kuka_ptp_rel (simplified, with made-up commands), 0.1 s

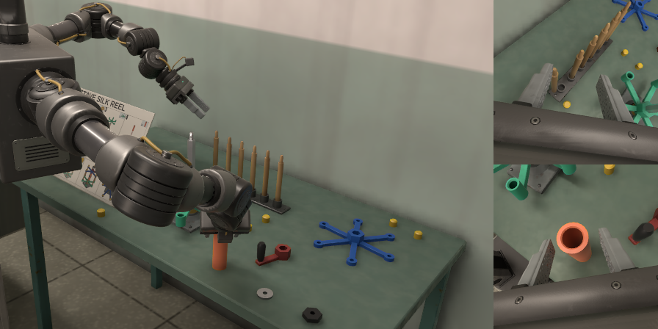R joints 106 90 -132 121 -30 13 -124, 393 -381 103, 33 62 -71, 89 -47 0, 58. L joints 100 33 -101 117 -42 -27 -56, 589 61 250, 57 -51 -64, -67 -74 0, 57. Torso joints 715. Base. Camera -204 -1303 766, 53 75 -40, 83 -56 6

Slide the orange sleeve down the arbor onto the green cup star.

R: PTP_REL {A1 -0.67, A2 -0.61, A3 -0.33, A4 -0.32, A5 1.16, A6 0.00, A7 -0.06}
L: PTP_REL {A1 -0.03, A2 -0.02, A3 -0.01, A4 -0.08, A5 0.03, A6 0.04, A7 -0.05}
